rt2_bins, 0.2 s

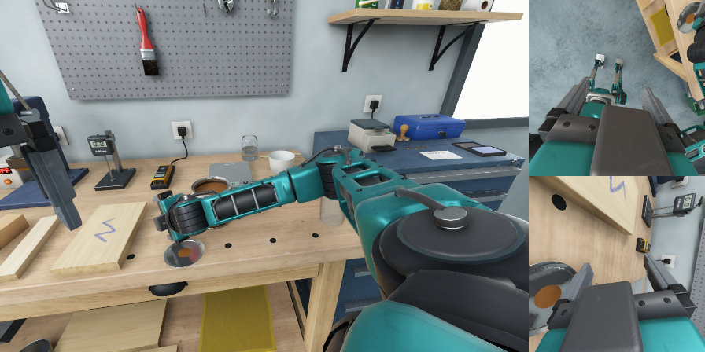R 602 -339 946, 85 -19 -50, 49 -11 87, 94. L 341 -61 1205, 0 0 -100, 0 -100 0, 94. Camera 93 -74 1335, 52 -72 -46, -81 -58 0

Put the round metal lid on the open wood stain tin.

0 128 128 126 128 128 128 0 128 128 128 128 128 128 0
